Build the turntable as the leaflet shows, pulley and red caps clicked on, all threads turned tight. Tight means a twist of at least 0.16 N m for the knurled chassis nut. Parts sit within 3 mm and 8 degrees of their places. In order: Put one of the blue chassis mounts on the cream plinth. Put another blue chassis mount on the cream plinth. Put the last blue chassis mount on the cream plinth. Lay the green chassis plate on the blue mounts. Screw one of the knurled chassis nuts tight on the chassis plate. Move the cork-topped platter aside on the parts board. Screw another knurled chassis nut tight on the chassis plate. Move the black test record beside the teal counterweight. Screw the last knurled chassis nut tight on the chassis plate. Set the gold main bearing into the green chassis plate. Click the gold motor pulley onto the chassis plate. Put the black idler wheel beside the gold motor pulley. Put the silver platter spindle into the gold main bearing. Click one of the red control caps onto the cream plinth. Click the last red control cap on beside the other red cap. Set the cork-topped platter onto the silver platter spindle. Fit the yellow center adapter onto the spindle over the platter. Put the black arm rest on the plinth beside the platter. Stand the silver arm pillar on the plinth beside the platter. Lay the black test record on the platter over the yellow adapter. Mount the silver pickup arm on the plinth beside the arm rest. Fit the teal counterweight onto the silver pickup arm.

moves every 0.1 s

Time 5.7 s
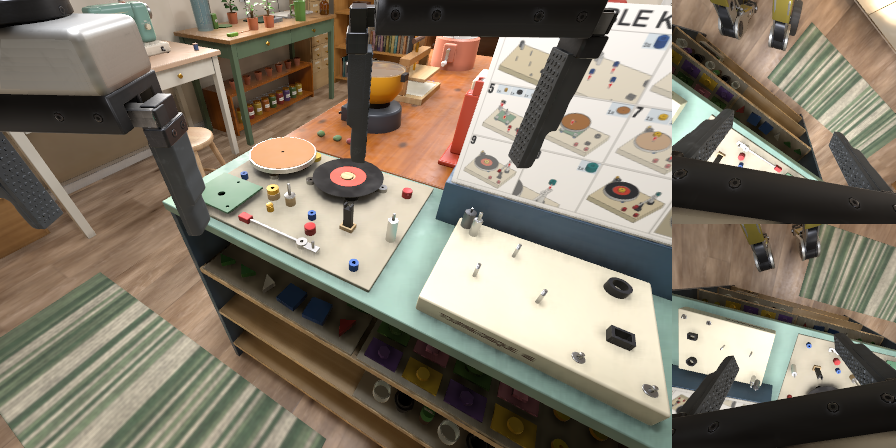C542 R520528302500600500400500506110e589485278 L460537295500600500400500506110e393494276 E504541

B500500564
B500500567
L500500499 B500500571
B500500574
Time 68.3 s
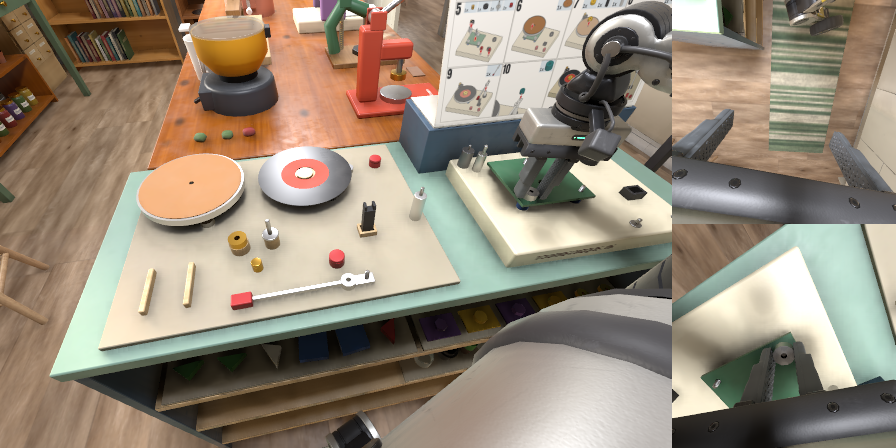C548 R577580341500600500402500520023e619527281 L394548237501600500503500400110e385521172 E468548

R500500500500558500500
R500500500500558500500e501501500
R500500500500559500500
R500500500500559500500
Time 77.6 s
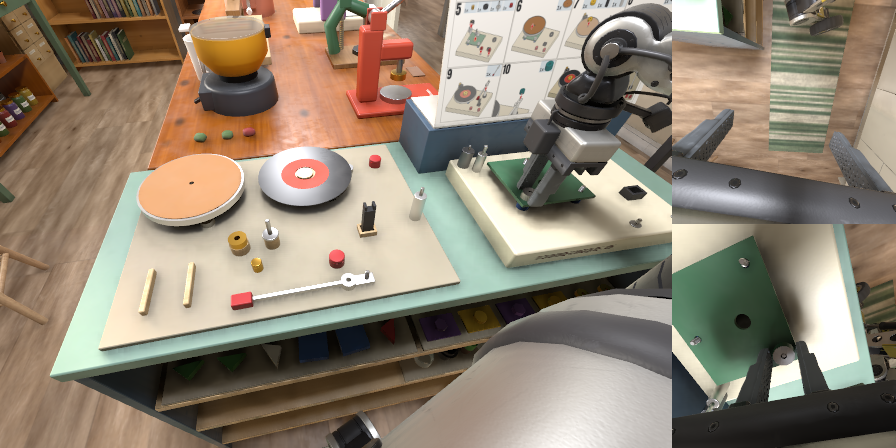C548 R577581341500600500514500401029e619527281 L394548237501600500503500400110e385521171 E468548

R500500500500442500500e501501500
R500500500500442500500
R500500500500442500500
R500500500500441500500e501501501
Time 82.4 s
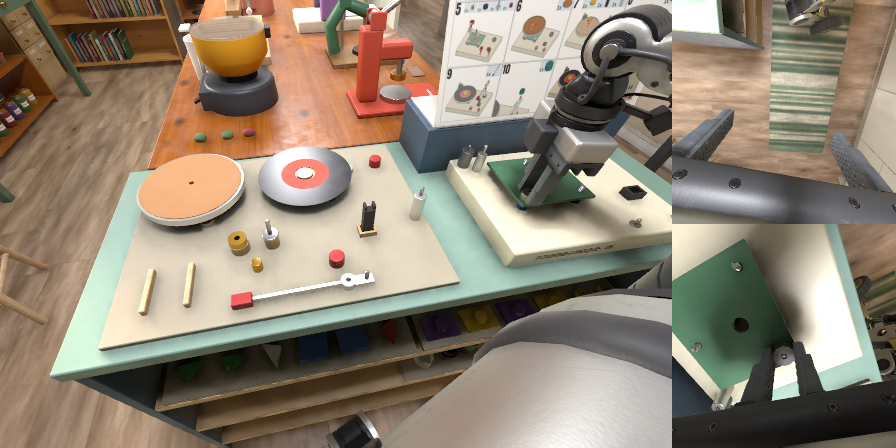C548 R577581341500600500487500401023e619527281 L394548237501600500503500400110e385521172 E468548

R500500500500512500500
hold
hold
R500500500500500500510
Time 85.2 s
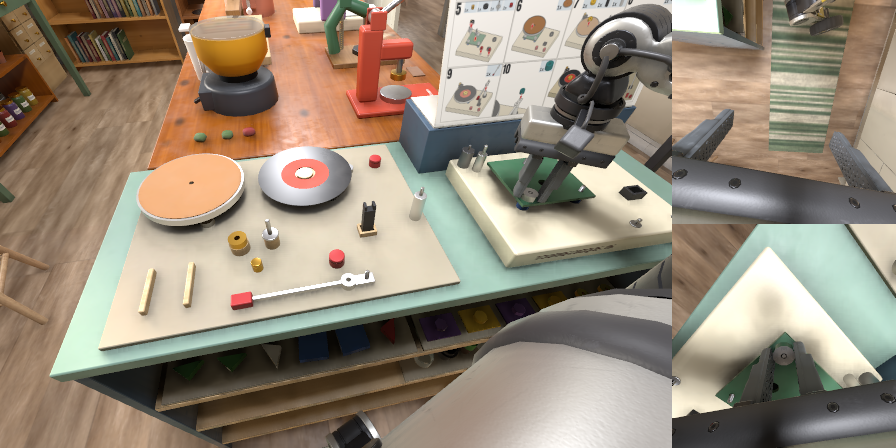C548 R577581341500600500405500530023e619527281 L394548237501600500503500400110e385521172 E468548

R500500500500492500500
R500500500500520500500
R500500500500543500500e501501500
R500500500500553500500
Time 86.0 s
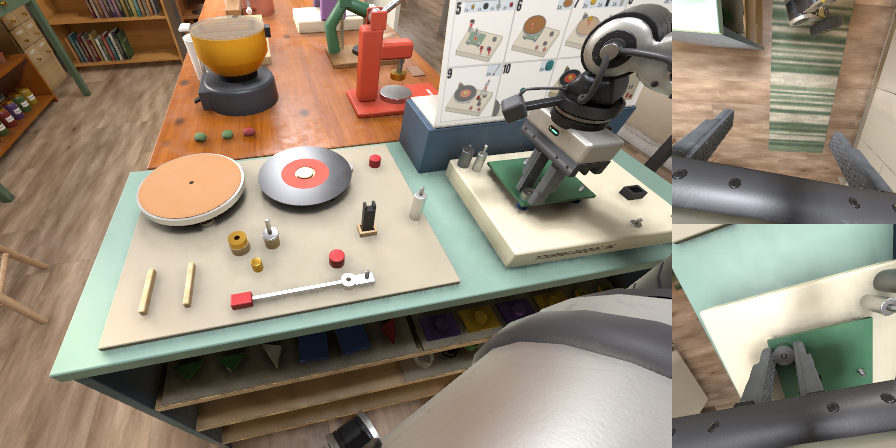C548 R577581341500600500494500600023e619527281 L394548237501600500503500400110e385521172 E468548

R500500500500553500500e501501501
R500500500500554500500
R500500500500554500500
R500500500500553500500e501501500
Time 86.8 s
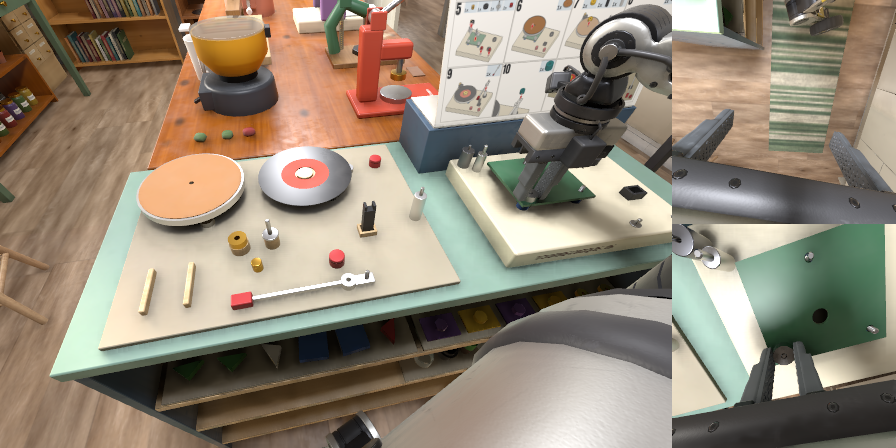C548 R577581341500600500600500501023e619527282 L394548237501600500503500400110e385521172 E468548

R500500500500554500500
R500500500500553500500e500500501
R500500500500553500500
R500500500500554500500
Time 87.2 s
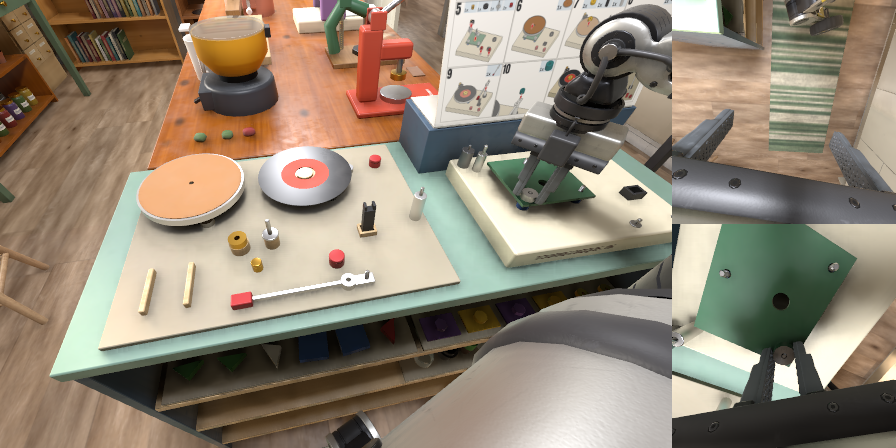C548 R577581341500600500570500428023e619527282 L394548237501600500503500400110e385521172 E468548

R500500500500551500500e501502501
R500500500500531500500
R500500500500511500500
hold
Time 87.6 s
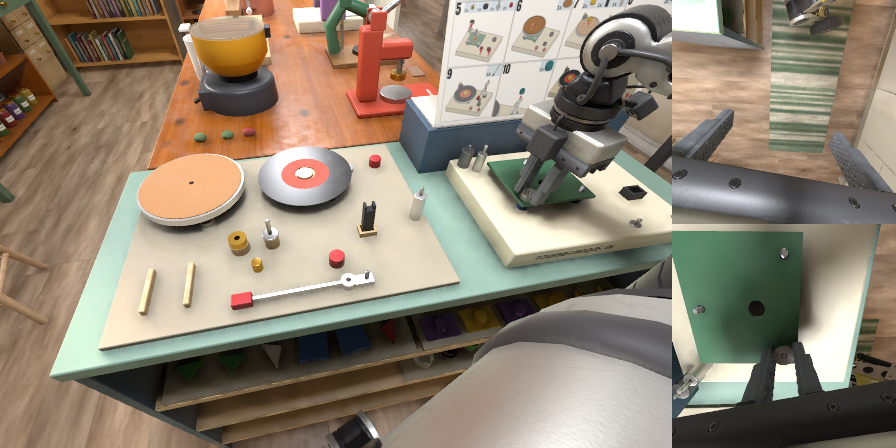C548 R577581341500600500539500408021e619527282 L394548237501600500503500400110e385521172 E468548

hold
R500500500500513500500
R500500500500522500500
R500500500500520500500
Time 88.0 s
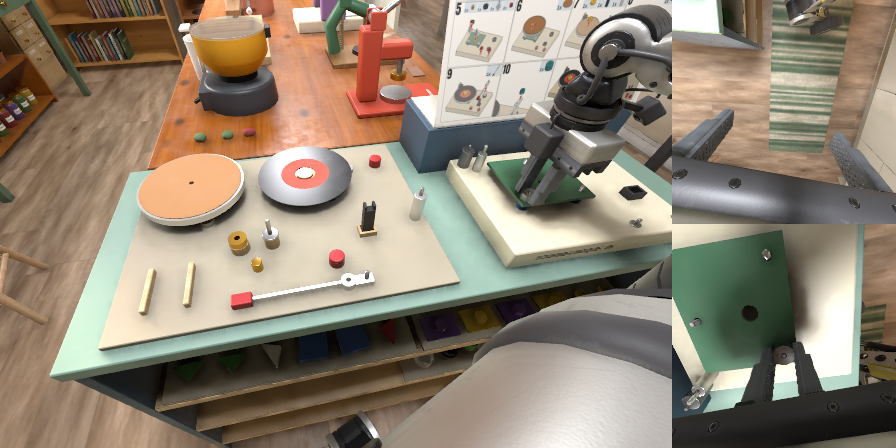C548 R577581341500600500522500402022e619527282 L394548237501600500503500400110e385521172 E468548

R501500500500514500500
R501500500500508500500
hold
hold
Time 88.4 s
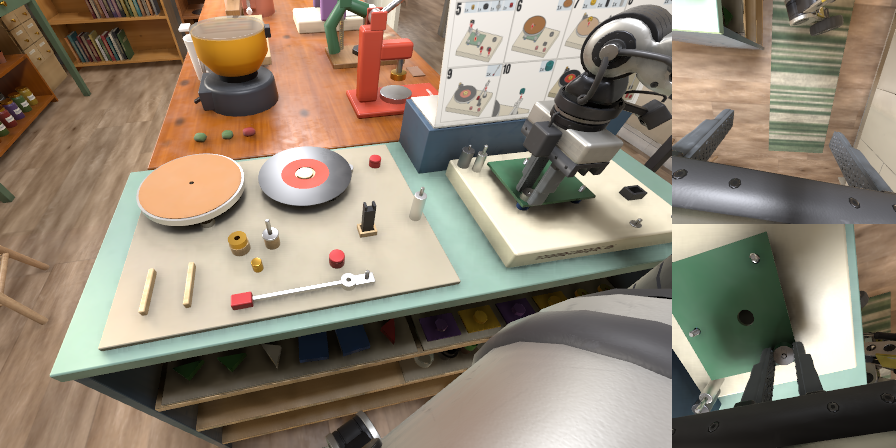C548 R577581341500600500514500401022e619527281 L394548237501600500503500400110e385521172 E468548

R500500500500502500510
R500500500500501500508
R500500500500501500500
hold
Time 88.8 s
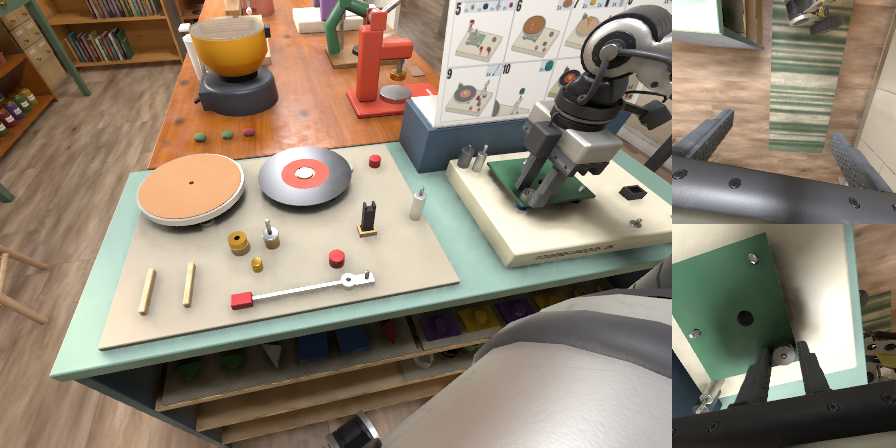C548 R577581341500600500513500401030e619527281 L394548237501600500503500400110e385521172 E468548

hold
hold
R498492500
R493484501500499500540 L500500501
R475484506499497502540 L502503508500499500500
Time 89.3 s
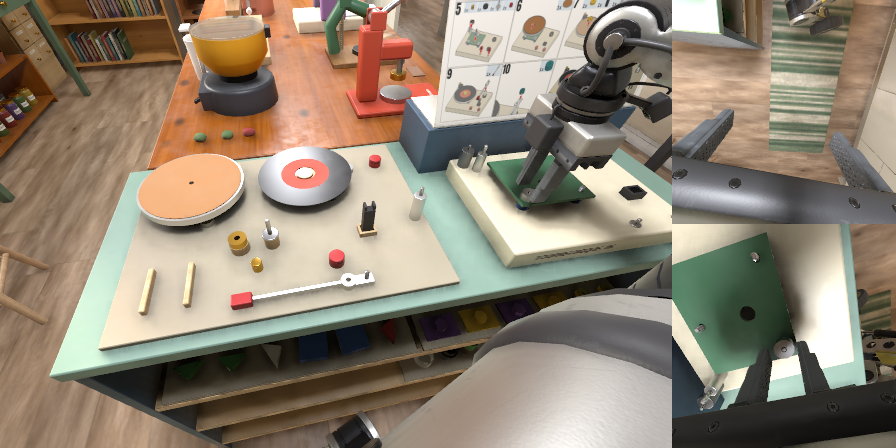C548 R576578341500600500513500401036e618527282 L394548237501600500503500400110e385521172 E468548

R456488510499495504540 L504506517500497499500
R444493513499494505540 L507510532500495497500e494480521
R440497513499493505535 L510514545501493495500
R439499514499493505500 L512516553501492495500
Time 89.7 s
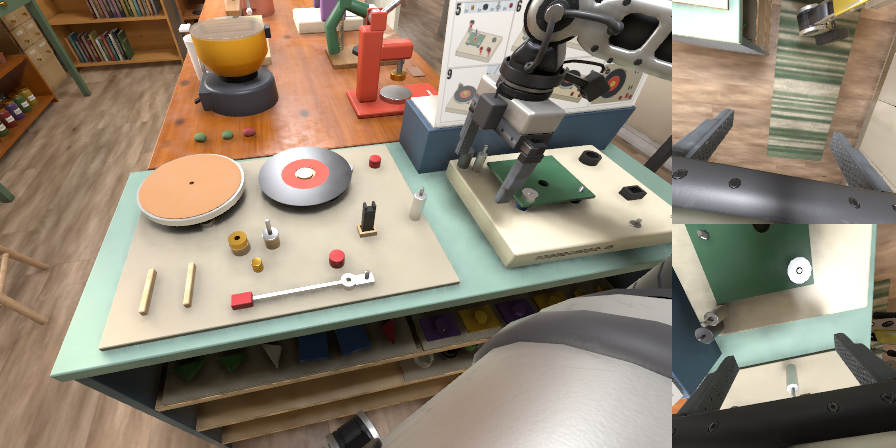C548 R553574346493600498522500402110e611527300 L397552251505600500511500401110e383513181 E468548

R438500514499493505500 L513518556501491495500
R438500514499493505500 L513518557502491495500
R438500514499493506500e462499539 L513518558502491494500
R439500514498494506500e459498535 L514518558502491494500e499493529
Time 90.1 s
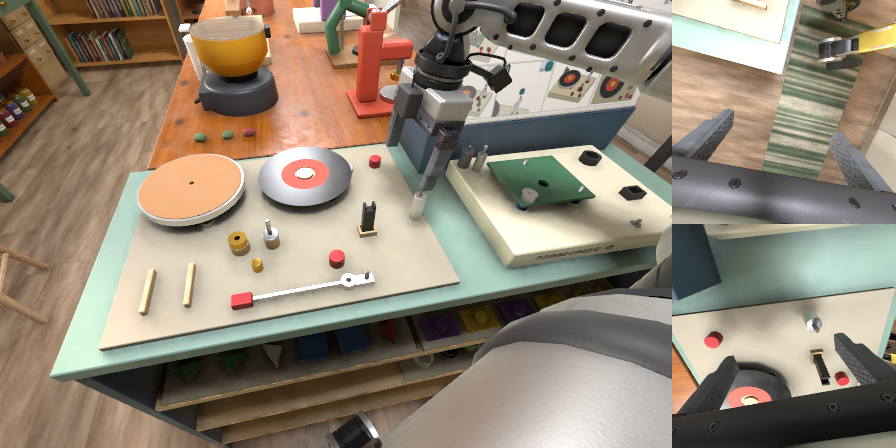C548 R526575352486599495532500405110e596528319 L402560275512599502524499403110e381506204 E468548

R439500514498494505500 L514519558503491495500e506497550
R439500514499493505500 L514518558502491495500e509502553
R438500514499493505500 L514517559502492495500e511506551
R439500514499493505500 L513518558503491495500e513511548
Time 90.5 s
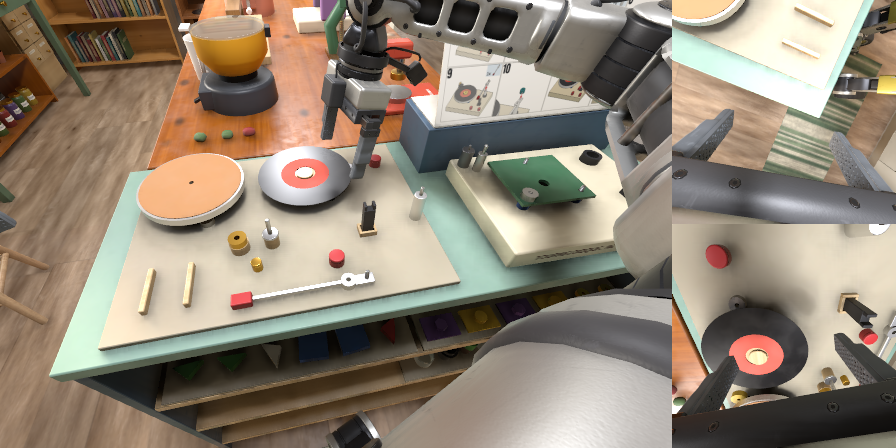C548 R499574358480598490541499409110e574527332 L408568301519598506536499407110e385506226 E468548

R439500514498493506500 L513518558504491495500e516514547
R439502514498493505500 L514518558504491495500e520516546
R440505514498494505500 L514518557503491495500e524520545
R443511513498494505500 L513517555503492495500e528521542
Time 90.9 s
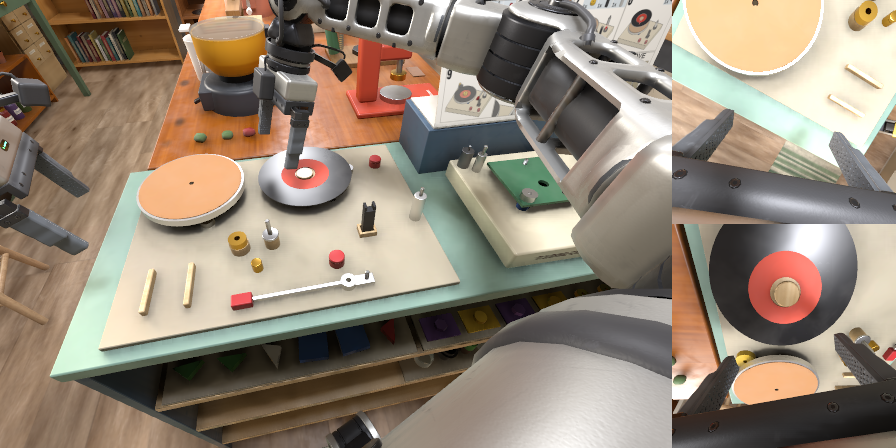C548 R472575364475595484551499414110e548528337 L414576326525596513549499413110e394513247 E468548

R451516512499495504500 L512516550504493496500
R468518509500497503500 L508514535503494497500
R486517505 L504512518
R496511503501499501500 L501506507
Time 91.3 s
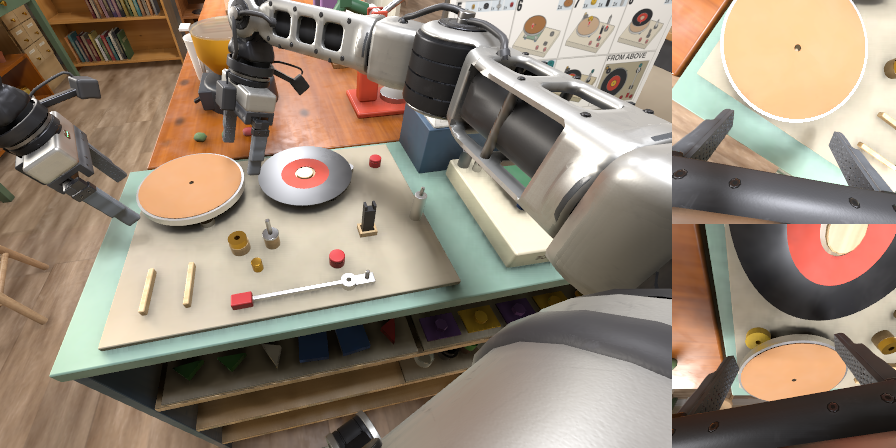C548 R457582367472594481555499417110e531531335 L418583341529594518555499417110e404521260 E468548

hold
R501500501500500500500
L500500500
hold
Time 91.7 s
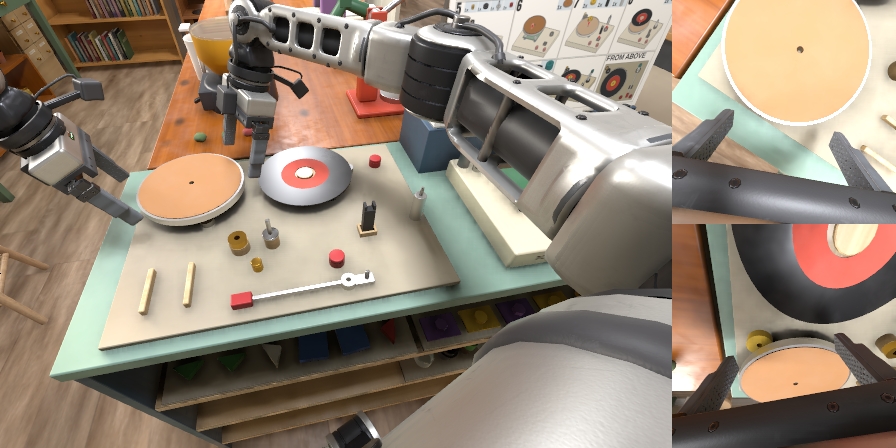C548 R457583367472594481556500417110e530532335 L418583341529594518555500417110e404521260 E468548

R500501500 L500501500
R498505499 L502505501
R496511497 L504511502
R495516496 L506516504
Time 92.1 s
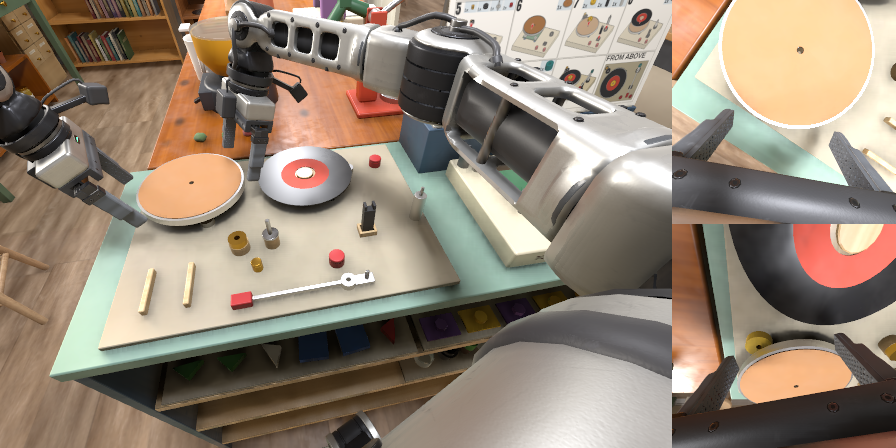C548 R456585367472594481556500417110e529533335 L419586342529594518555500417110e405523260 E468548

R494518496500500500496 L506518505501499500496
R492514495 L508513505
R491507495 L508507505500500500500
R493503495 L507502505
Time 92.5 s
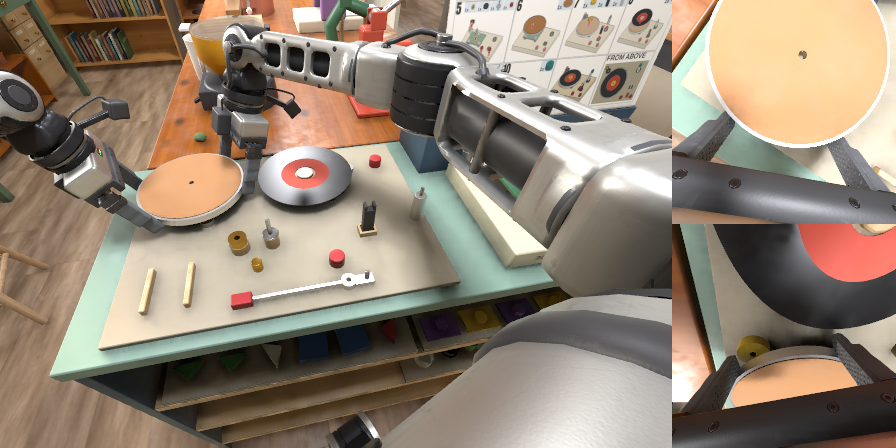C548 R452591365472594481556500417106e527536334 L422591344528594519556500417106e407526263 E468548

R495501496 L506501504
R495500497 L505500503
L505500503
hold
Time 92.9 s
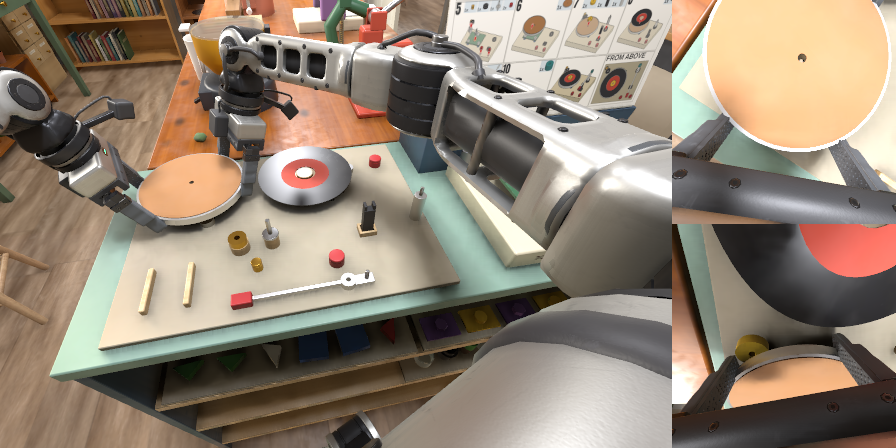C548 R452591365472594481556500417107e526536334 L422591345528594518556500417107e408526264 E468548

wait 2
R496499497 L504499502
R496494497 L504494502
R496488495 L505488500
R497481485 L506482490501499499500
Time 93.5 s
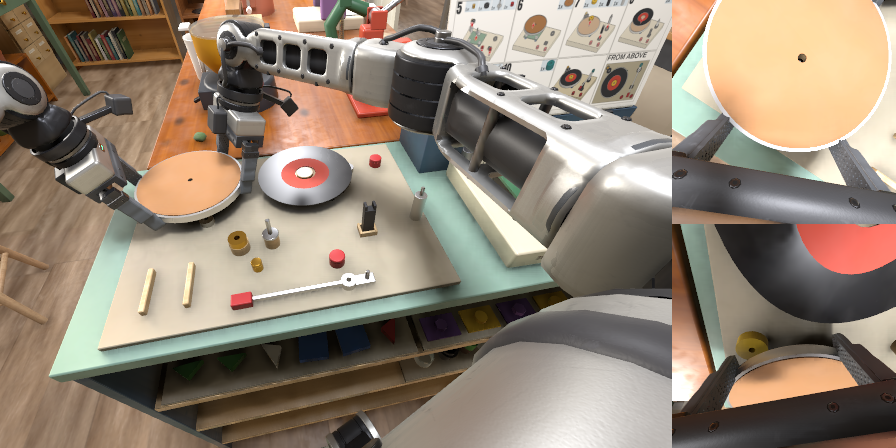C548 R452589363473594481556500417107e527535334 L423589343527594518556500417107e408525263 E468548

R498479474500499501500 L507479477e476477478
R498484463500498501500 L508484466501498498500e471474469
R499490457499497502500 L509491459501497498500
R499494454499497502500 L509495456501497498500
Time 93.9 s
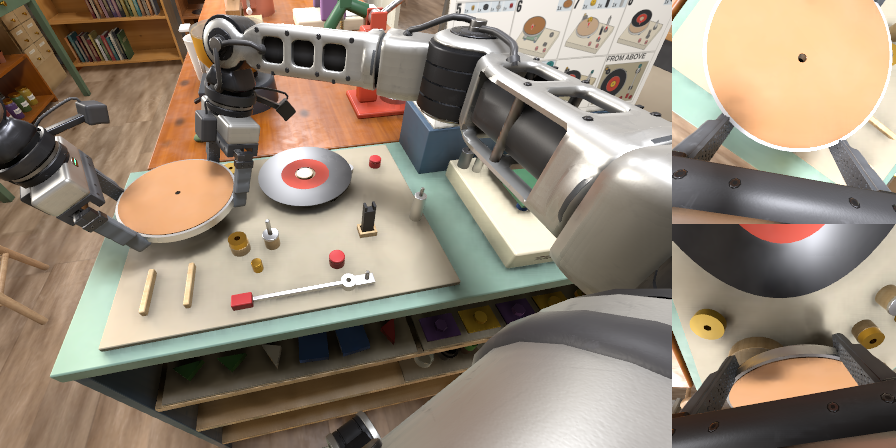C548 R453585349473594481558500419107e535533336 L424585328527594520559501419107e396516250 E468548

R499496453499497502500 L509495456500498498500
R499497453499497502500 L509497456500498499500
R500499453499497502500 L510499456500498499500e485488467
R500502454499497501500 L510502457501498498500e487491467
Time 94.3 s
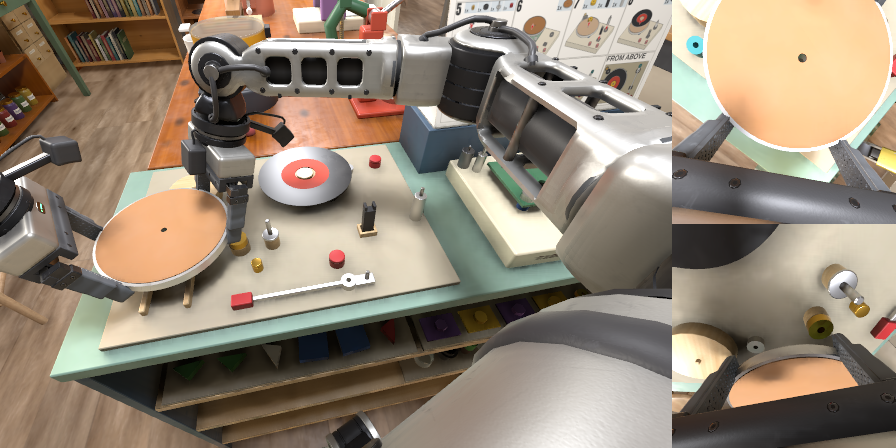C548 R455585330474595480561500421107e541533336 L426585308525595521562501422107e387510235 E468548

R499506457499497501500 L509506459501498498500e488496469
R498513466499497502500 L508513470500499498500e492503481
R498518478 L507518482e495506491
R497516488 L506516493500500498500
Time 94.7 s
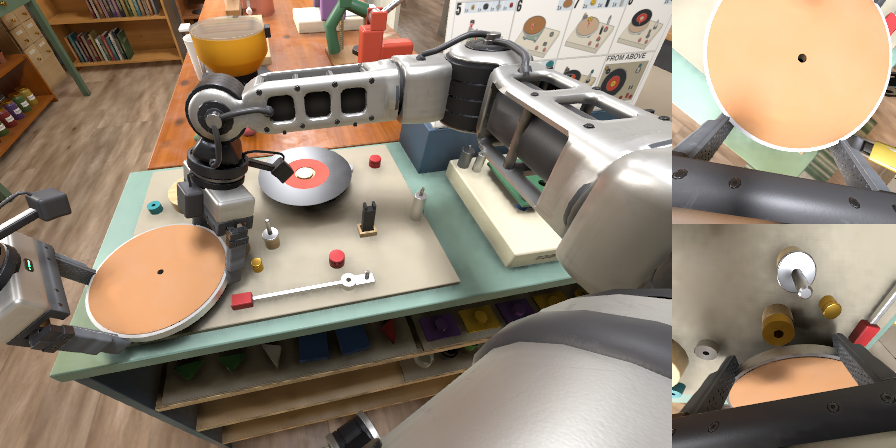C548 R455592319475595479563499422107e541536336 L428592296525594521564500423107e384511226 E468548

R496509494499499502503 L504509499501500498503
R497502497 L503503500
R500500499 L501501499
R501500500 L500500498
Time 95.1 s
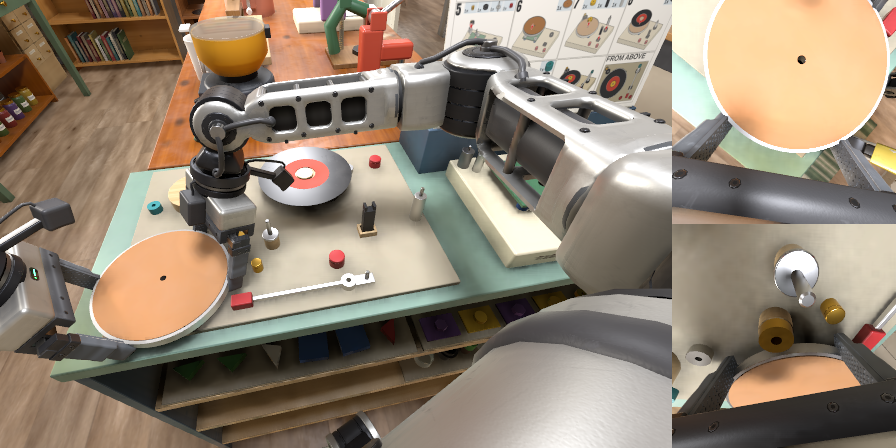C548 R455594318474594478563500423110e541538336 L428594296526594522564500423110e383512226 E468548

R502499501 L499500497
R503499502 L498500497
R503500502 L497500498
hold
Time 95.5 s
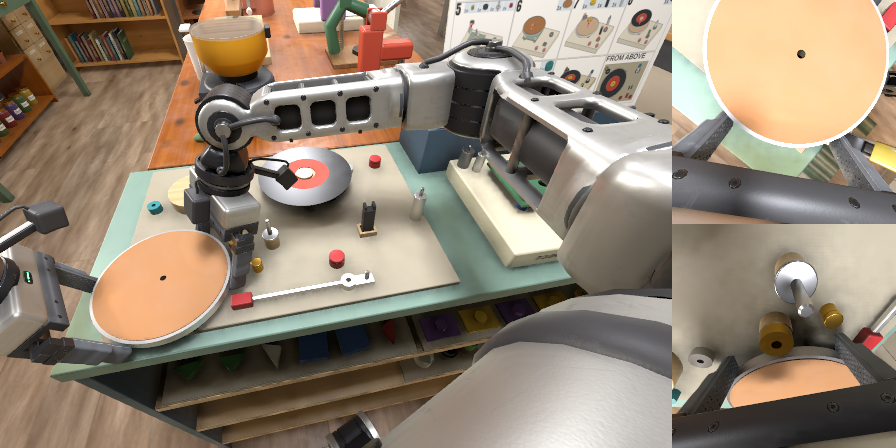C548 R456594319474594478564500423110e542538336 L427594295527594522564500423110e383512224 E468548

R500500501
hold
hold
R502494501 L498494498
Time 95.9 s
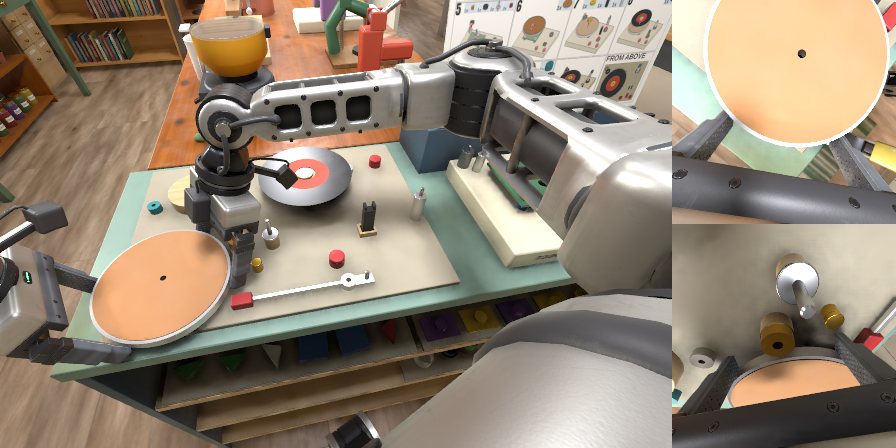C548 R456594319474594478564500423110e542538336 L427594295527594522564500423110e383512224 E468548

R504487503 L496488496
R505484504 L495485496
R504486505500499500460 L495485495500501500500
R501488506501496498460 L494487492499503501500
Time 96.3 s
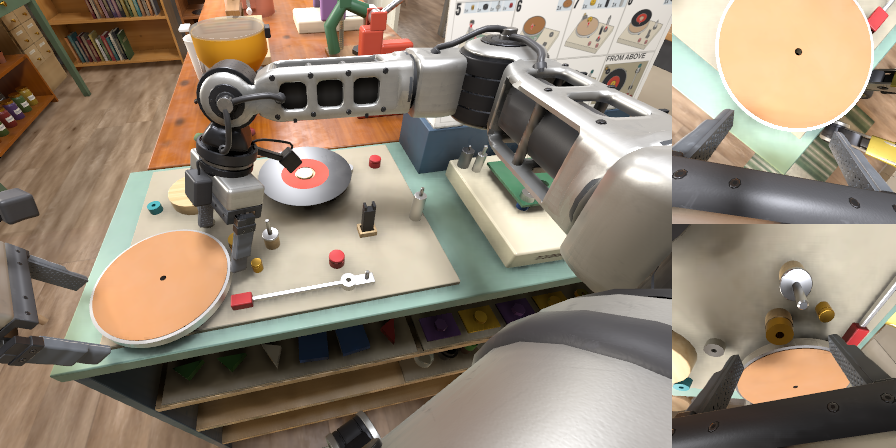C548 R458587321474594478565500424083e544535337 L425587292527594522563500422110e382511220 E468548

R496488508503491497460 L491487486498505502500
R490487514506482495464 L485481474497508504500
R486487519508475493500 L479474463496512506500e498491464
R484490522511471493500 L476470456496515507500e500493459
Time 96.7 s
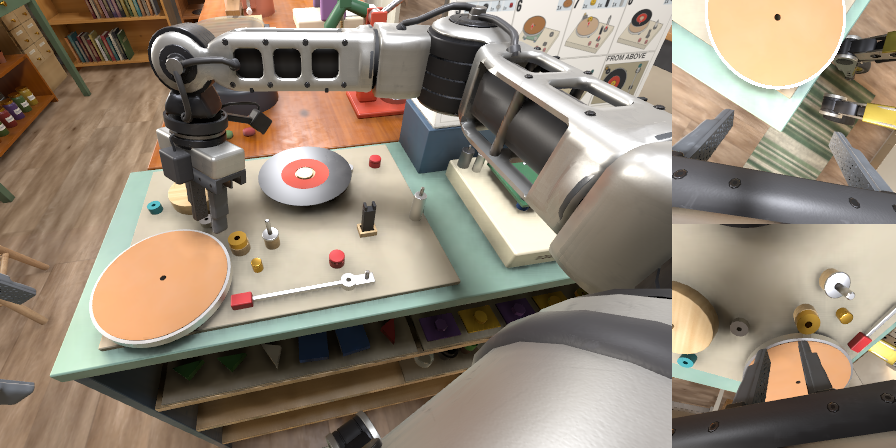C548 R453582328488598482584500446034e534530336 L417578280522596514551501414110e381508209 E468548

R483496523512469494500 L474468454496516507500e501498456
R484503523513469495500 L474467454496516507500
R485509521512472496500 L474467453496516508500
R490513515509481498500 L474467453496516509500
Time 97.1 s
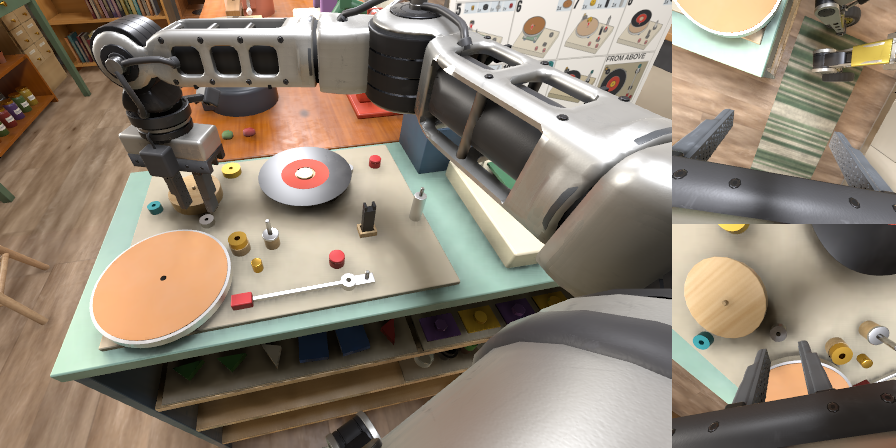C548 R447584337500600497599499487034e519527332 L406563259513599505529501404110e382510188 E468548

R494514509505490500500 L474467454497515508500
R498510504502496501500 L475468455497515508500
R499503501501499500500 L477471459497514508500
R500500500 L482478469498510506500
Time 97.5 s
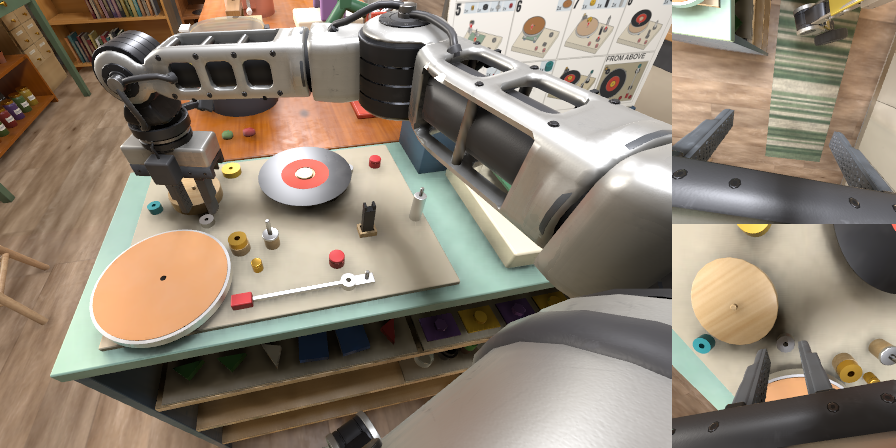C548 R446587339500600500600500493034e517529331 L396550241502600501508501400110e385518174 E468548

R500500500 L488486481499506504500
L494494491499503502500
hold
L500500500
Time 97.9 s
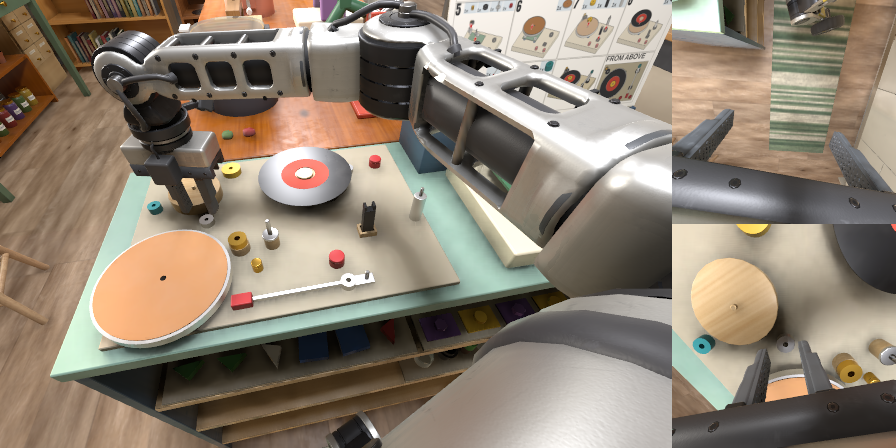C548 R446587339500600500600500493034e517528331 L394548237500600500504500400110e386521171 E468548

hold
R500501500
R501507500
R501513499
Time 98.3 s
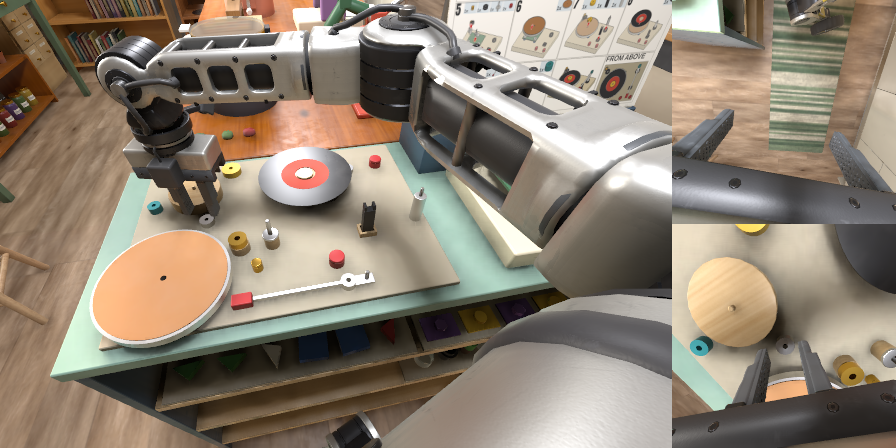C548 R446589339500600500600500493034e517529331 L394548237500600500504500400110e386520171 E468548

R501516499
R501516499
R501510500
R500503500
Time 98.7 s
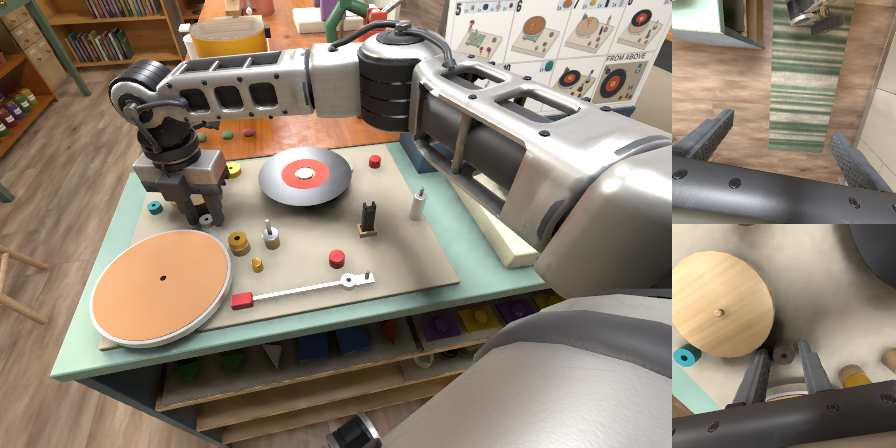C548 R446594339500600500600500493034e517532331 L394548237500600500504500400110e386520171 E468548

hold
R500500500500499500467
hold
R500500500
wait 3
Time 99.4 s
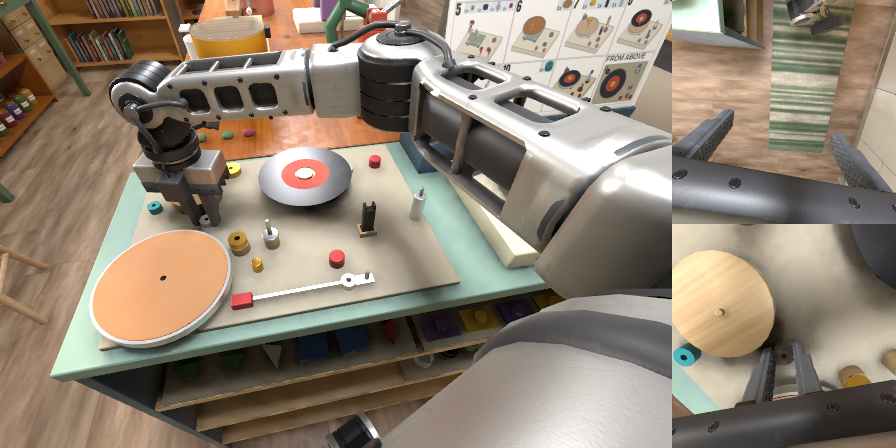C548 R446594338500600500600500494021e517532331 L394548237500600500504500400110e386520171 E468548

R502492500
R506484500500497500500
R518473501500489500500
R532466502500482500500
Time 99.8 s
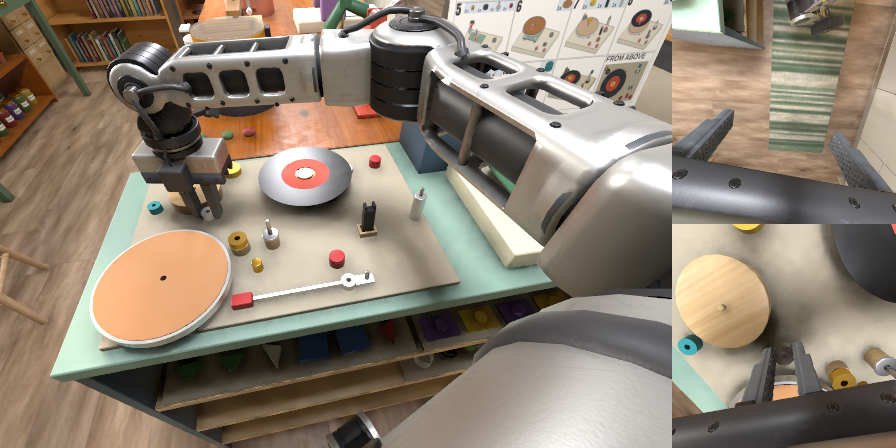C548 R450588339500600500600500501021e522529333 L394548237500600500504500400110e386520171 E468548

R543466503499475500500
R550470503499471500500
R555478502499468500500
R559485503500466499500
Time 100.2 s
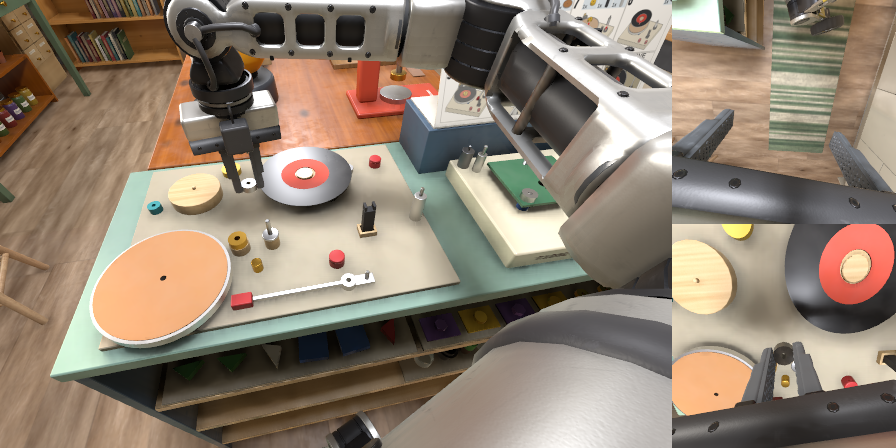C548 R471575340499600500591501542021e543523337 L394548237500600500504500400110e386520171 E468548

R561492503500465499500
R560496503500464499500
R561498503499464499500
R561499503499465499500
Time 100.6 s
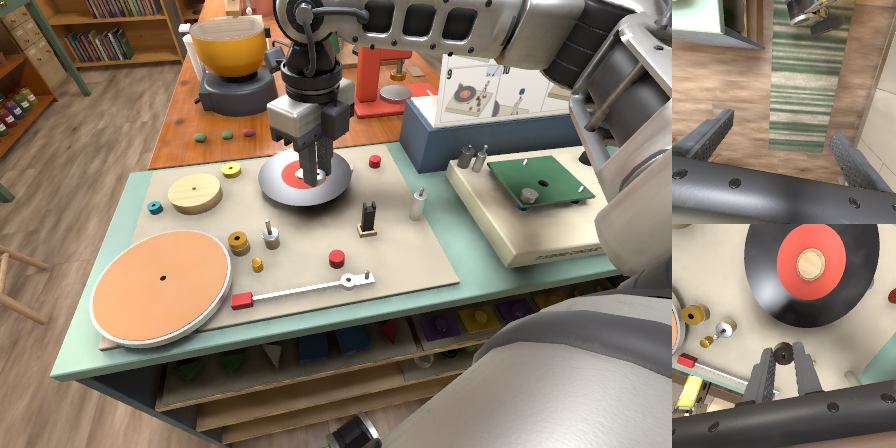C548 R497572341500600500556500583021e569524333 L394548237500600500504500400110e386520171 E468548

R561500503500465500500
R561501503500464500500
R561501503499464499500
R561500503500465499500
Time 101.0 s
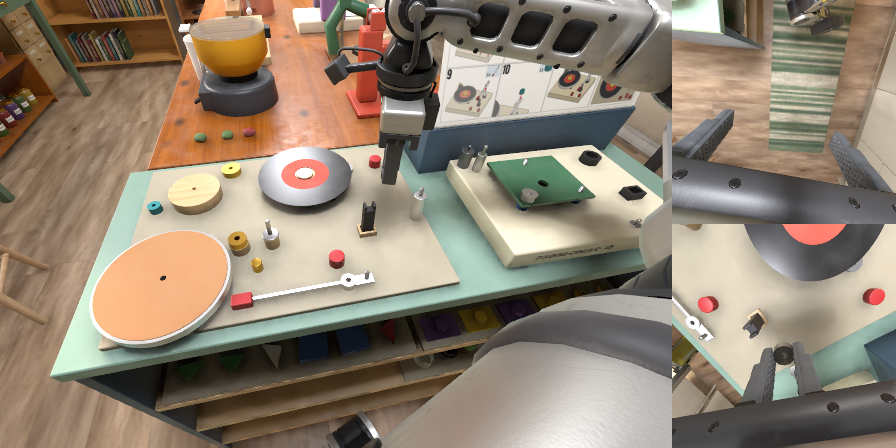C548 R524572343500600500506500600021e593526321 L394548237500600500504500400110e386520171 E468548

R560500503500465500500
R560500503500464499500
R560500503500464499500
R560500503500464499500e527504459
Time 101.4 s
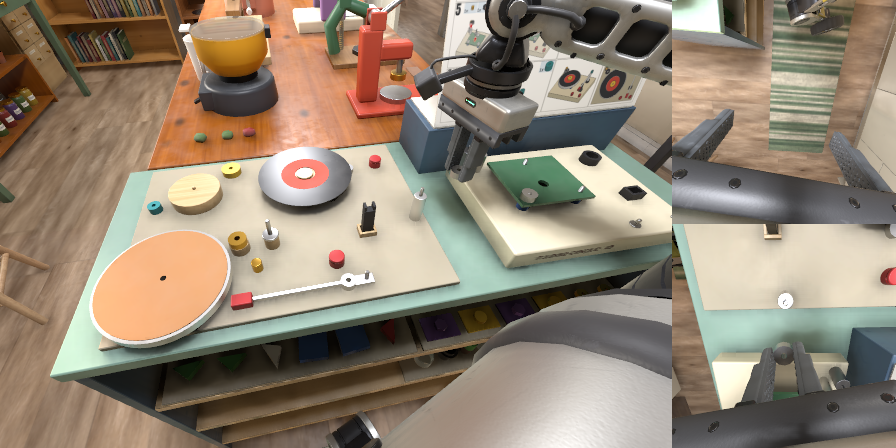C548 R551572344500600500454500589021e610527303 L394548237500600500504500400110e386520171 E468548

R560500503500464500500e521507461 Le499501501
R560500503500464500500
R560500503500464499500
R560500503500465499500
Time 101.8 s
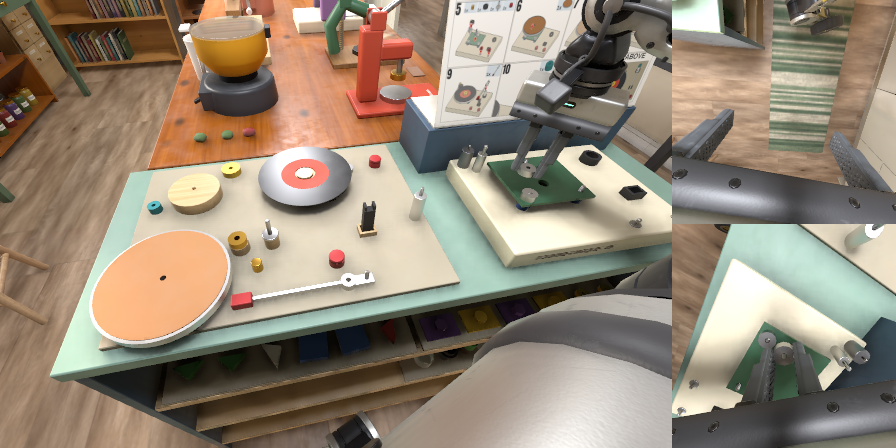C548 R578572345499600500415499552021e617529286 L394547237500600500504500400110e386520171 E468548

R557500503500466499500
R551500503500469499500e504505483
R536502502500478499500
R520505502500488499500
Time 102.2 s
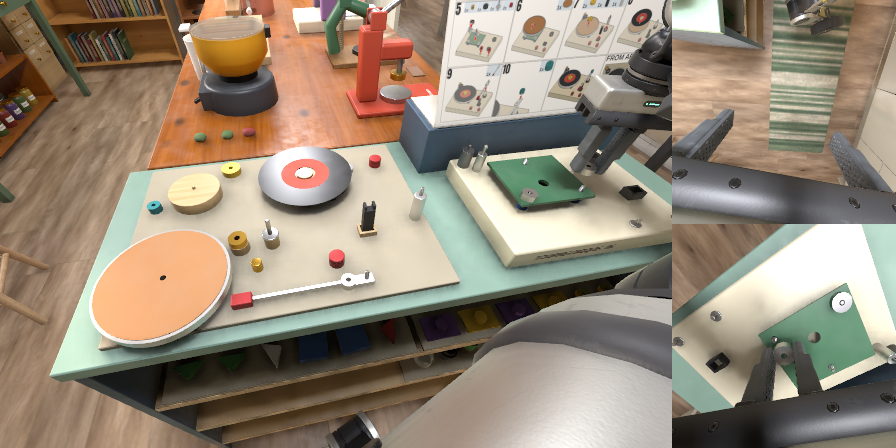C548 R599573346499600500401499512021e619530278 L394547237500600500504500400110e385520171 E468548

R507504501500494499500
hold
hold
R500500500
hold
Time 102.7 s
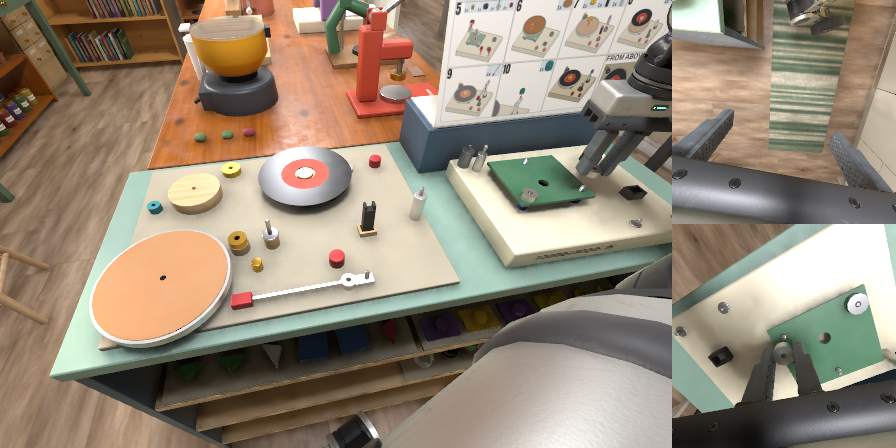C548 R601574346500600500400500507021e620530278 L394547237500600500504500400110e386520171 E468548

R500503498
R499509496
R499513495
R500513497
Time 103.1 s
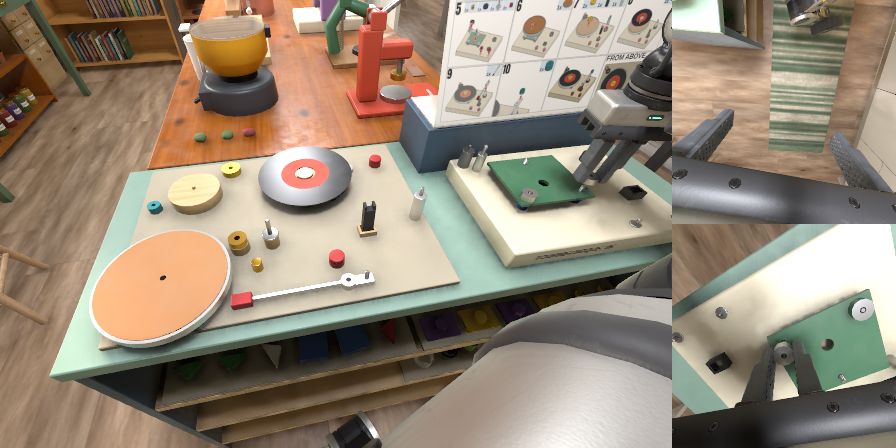C548 R601577345500600500400500507021e620530276 L394547237500600500504500400110e386520171 E468548

R500510499
hold
hold
hold
R500501500
